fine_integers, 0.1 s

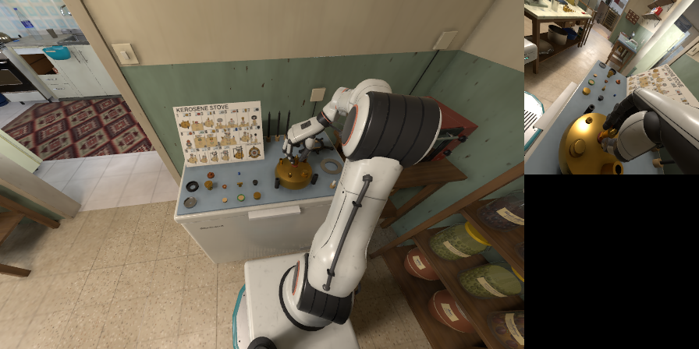R 558 -90 145, -1 0 -100, 17 99 0, 15, tips 20 46 177, 34 82 179, 9 83 179, -14 57 94, -30 55 85. Base. Head -8 50. Camera 18 145 708, 64 -9 -77, -14 -99 0
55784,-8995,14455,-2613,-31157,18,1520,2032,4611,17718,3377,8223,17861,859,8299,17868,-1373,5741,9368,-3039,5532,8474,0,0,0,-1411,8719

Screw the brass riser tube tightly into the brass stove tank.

55782,-9081,14479,-8531,-30162,-16,20,2232,6111,17318,3277,7423,17661,859,7799,17568,-1373,5741,8968,-2939,5532,8074,2,14,1,-1413,8717
